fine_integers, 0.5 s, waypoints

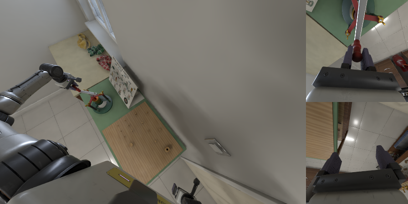R 50 -250 203, 0 0 -100, 0 -100 0, 94. L 284 703 323, -1 1 -100, -97 -24 1, 24. Base. Head 27 68. Camera 211 26 960, 33 17 -93, 46 -89 0
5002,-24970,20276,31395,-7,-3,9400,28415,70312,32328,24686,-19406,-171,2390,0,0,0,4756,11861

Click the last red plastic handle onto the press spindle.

5007,-24999,20281,31393,-7,-3,9400,28499,70227,29944,24663,-19391,-35,1171,-1,6,-1,4747,11861
